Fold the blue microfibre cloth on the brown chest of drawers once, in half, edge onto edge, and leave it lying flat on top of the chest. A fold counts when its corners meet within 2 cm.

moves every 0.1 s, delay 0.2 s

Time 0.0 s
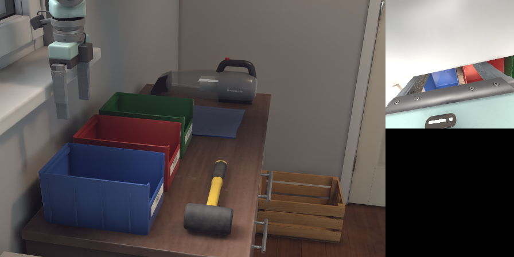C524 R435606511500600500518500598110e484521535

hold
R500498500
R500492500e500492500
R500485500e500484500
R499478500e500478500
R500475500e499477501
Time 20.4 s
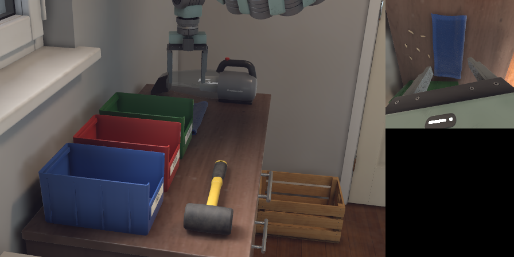C524 R496628626500600500600500508090e528552582

hold
hold
hold
hold
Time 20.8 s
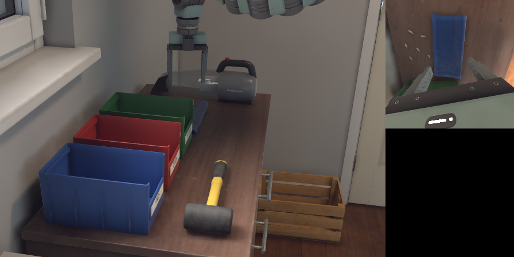C524 R496628626500600500600500508090e528552582

hold
hold
hold
hold
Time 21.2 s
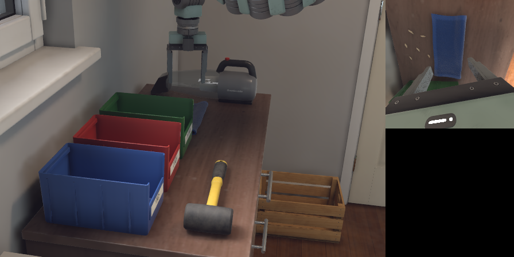C524 R496628626500600500600500508090e528552582

done
